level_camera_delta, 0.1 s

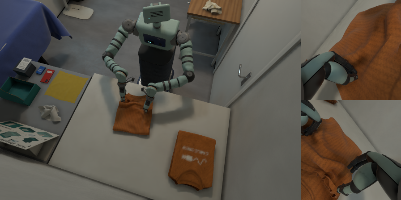R -192 1226 585, 0 100 0, -12 0 -99, 44, tips 13 6 105, 18 64 106, 4 61 105. L -22 1296 518, 0 100 0, 32 0 95, 0, tips 12 -35 104, 17 -44 105, 4 -45 104. Base. Camera 1315, 1 91 42, 100 -1 0

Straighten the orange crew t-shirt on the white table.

R500507499500500500493t500502500i500494500m500495500 L500503500500500500500t501501500i500499501m500498501 B500500500
